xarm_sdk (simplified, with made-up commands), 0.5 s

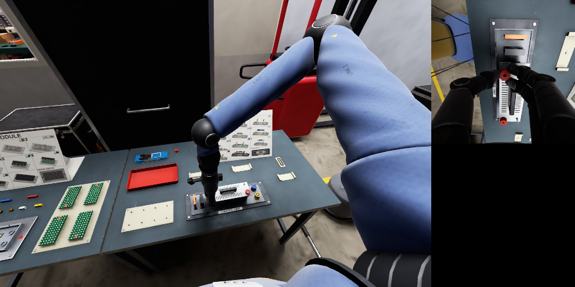R 492 -69 119, 0 0 -100, 100 -6 0, 11, tips 0 -17 176, 15 16 178, -15 16 178. Base. Head -12 43. Camera 138 -21 778, 71 -14 -68, -20 -98 0
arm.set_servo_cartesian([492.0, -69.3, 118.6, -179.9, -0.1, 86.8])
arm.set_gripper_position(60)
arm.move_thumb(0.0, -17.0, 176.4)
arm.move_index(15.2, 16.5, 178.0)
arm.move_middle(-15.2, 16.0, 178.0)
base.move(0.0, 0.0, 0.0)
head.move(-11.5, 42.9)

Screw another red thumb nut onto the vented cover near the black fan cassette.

arm.set_servo_cartesian([492.3, -68.6, 105.0, -180.0, -0.1, 86.8])
arm.set_gripper_position(0)
arm.move_thumb(0.0, -9.1, 173.5)
arm.move_index(15.2, 10.9, 176.1)
arm.move_middle(-15.2, 8.4, 175.1)
head.move(-11.7, 43.0)
